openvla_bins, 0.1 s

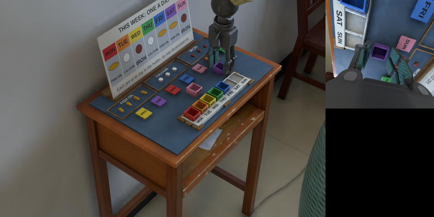R 194 -149 1808, 1 75 66, -77 -41 48, 50. Camera 1929, -1 -75 -66

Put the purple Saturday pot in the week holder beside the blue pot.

128 128 128 128 128 128 78
